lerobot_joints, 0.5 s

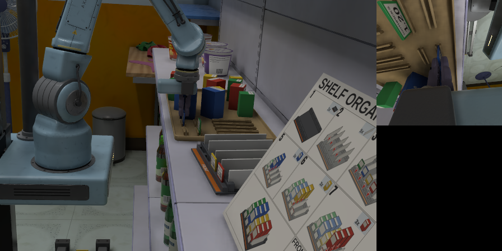R joints -46 13 -41 135 4 43 72, 383 51 42, 0 0 -100, -100 0 0, 4. Torso joints 541. Base. Camera 251 -1193 413, 11 94 -31, 99 -10 6
{"j1.pos": -45.5, "j2.pos": 12.8, "j3.pos": -41.4, "j4.pos": 134.6, "j5.pos": 3.5, "j6.pos": 42.7, "j7.pos": 72.1, "grip.pos": 5, "t1.pos": 540.9, "forward.pos": 0.0, "left.pos": 0.0, "turn_left.pos": 0.0}

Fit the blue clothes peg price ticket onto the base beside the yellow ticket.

{"j1.pos": -47.2, "j2.pos": 5.1, "j3.pos": -45.0, "j4.pos": 129.2, "j5.pos": -9.7, "j6.pos": 55.3, "j7.pos": 74.2, "grip.pos": 0, "t1.pos": 540.9, "forward.pos": 0.0, "left.pos": -0.2, "turn_left.pos": 0.0}
